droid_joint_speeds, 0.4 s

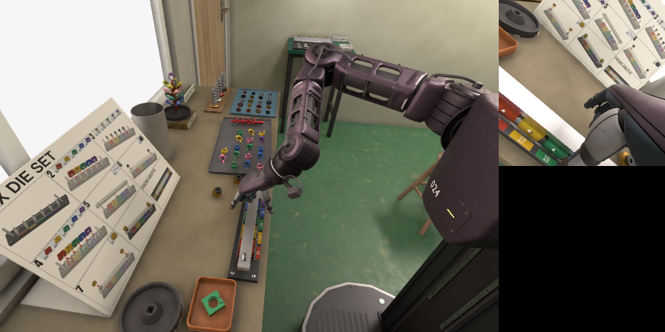R joints 98 36 -118 122 43 -69 101, 476 -76 71, 0 0 -100, 100 1 0, 60, tips 13 -10 103, 13 89 104, 5 36 65, -8 33 55, -18 33 50. Torso joints 604. Camera 444 370 568, 7 -77 -63, -99 -12 3

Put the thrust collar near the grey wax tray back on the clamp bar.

[0.14, 0.32, -0.14, -0.08, 0.04, 0.41, -0.44, 0.59, 0.000, 0.045, 0.003, -0.001, -0.047, 0.003, 0.000, 0.000, 0.000, 0.000, 0.000, 0.000, 0.000, 0.000, 0.000, 0.003]
